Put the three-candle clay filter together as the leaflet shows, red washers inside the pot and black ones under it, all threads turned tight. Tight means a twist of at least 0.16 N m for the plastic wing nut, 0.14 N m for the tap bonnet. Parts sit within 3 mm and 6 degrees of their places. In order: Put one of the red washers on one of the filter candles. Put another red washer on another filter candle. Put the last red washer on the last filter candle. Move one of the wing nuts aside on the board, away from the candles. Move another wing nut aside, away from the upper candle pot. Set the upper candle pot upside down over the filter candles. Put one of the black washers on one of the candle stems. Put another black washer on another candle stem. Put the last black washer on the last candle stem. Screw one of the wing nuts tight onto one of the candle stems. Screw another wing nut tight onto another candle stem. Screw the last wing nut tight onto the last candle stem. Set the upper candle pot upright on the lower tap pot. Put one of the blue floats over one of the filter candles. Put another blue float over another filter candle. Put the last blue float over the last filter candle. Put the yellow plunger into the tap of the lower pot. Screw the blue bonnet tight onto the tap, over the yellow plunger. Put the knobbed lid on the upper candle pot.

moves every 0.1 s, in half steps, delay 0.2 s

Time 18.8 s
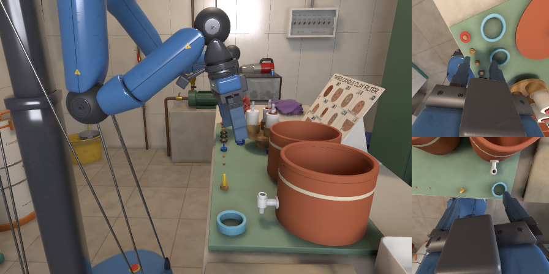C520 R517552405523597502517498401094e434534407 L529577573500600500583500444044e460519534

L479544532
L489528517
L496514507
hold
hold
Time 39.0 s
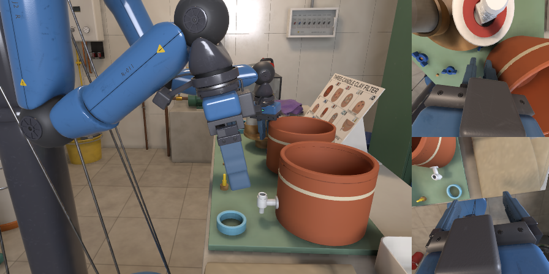C520 R512551352524597498497499400094e433534371 L554585483513599509580495440020e469528477

hold
hold
L498504499504498501479
L490498501504500501500
L480490501505506496500
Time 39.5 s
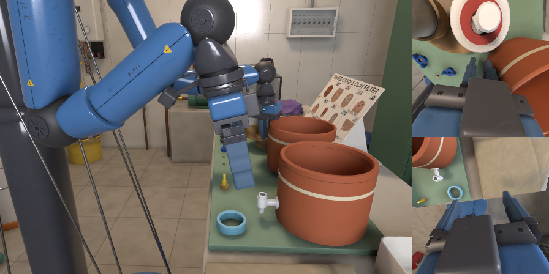C520 R514552353523597498497498400094e434534371 L555585484514599509580494440021e468529477

L473486504508510491510
L476490501511514483500
L484496499513518480516
L493506500516520479500
L500512500517520478500
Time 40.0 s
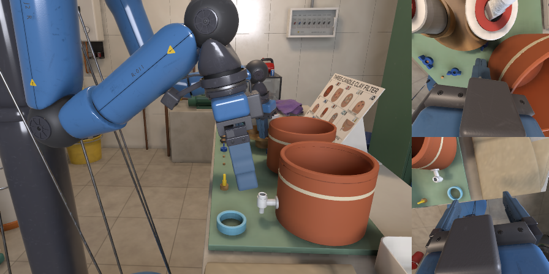C520 R515552353523597498497498400094e434534371 L551583484521597513576493435000e459532476

L502514501517520478500
L500512500520520477500
L498512499520518477500
L497512501520518477500
L497512501521518478500
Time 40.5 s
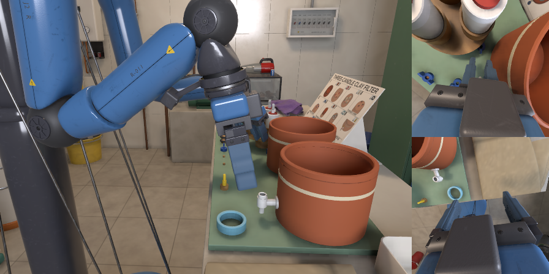C520 R515552353523597498497498400094e434534371 L550585484544587523560491420022e444534476

L500514500522516481500
L500516500521514483500
L498520499517512485500
L498518499511508490500
L498516499506504494500
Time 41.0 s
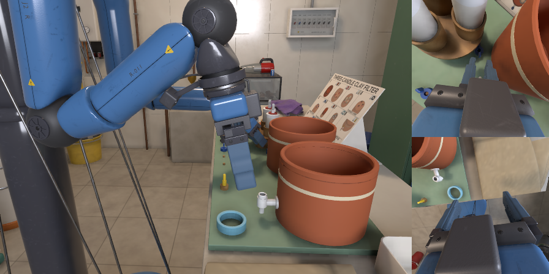C520 R514552353523597498497498400094e434534371 L550589484563571530545498411022e434535476

hold
hold
hold
L500500500
hold
